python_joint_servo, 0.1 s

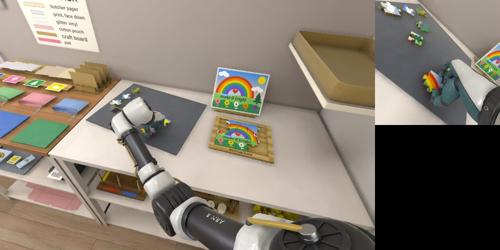R joints 44 -4 68 -31 -83 48, 637 -273 14, 0 0 -100, 65 -76 -1, 23, tips 16 19 107, 17 72 108, 7 44 65, -10 41 58, -21 40 53. Torso joints 275. Base. Head -35 38. Camera 108 -52 579, 58 -45 -68, -58 -81 5
arm.servo_j([0.767, -0.071, 1.194, -0.544, -1.442, 0.841])
arm.gripper.move(0.023)
arm.move_thumb(0.016, 0.019, 0.107)
arm.move_index(0.017, 0.072, 0.108)
arm.move_middle(0.007, 0.044, 0.065)
arm.move_ring(-0.010, 0.041, 0.058)
arm.move_little(-0.021, 0.040, 0.053)
torso.move(0.275)
base.move(0.000, 0.000, 0.000)
head.move(-0.619, 0.670)

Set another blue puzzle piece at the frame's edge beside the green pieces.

arm.servo_j([0.744, -0.018, 1.326, -0.447, -1.486, 0.693])
arm.gripper.move(0.009)
arm.move_thumb(0.017, 0.032, 0.103)
arm.move_index(0.019, 0.060, 0.103)
arm.move_middle(0.006, 0.044, 0.064)
arm.move_ring(-0.010, 0.041, 0.057)
arm.move_little(-0.021, 0.041, 0.052)
